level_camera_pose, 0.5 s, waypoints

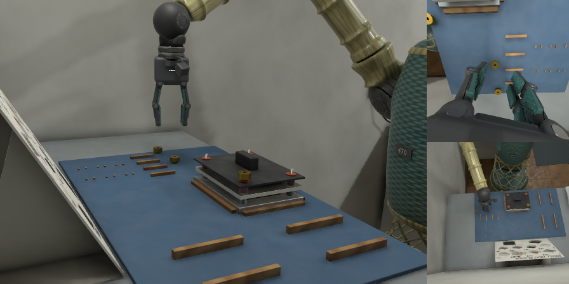R -97 217 1096, 1 100 0, -99 1 -16, 51. Base. Camera 342, 1 24 97, 100 -3 0
R476554524501600500401501484051 B500500500

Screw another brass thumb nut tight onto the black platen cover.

R464557544501600500401501486051
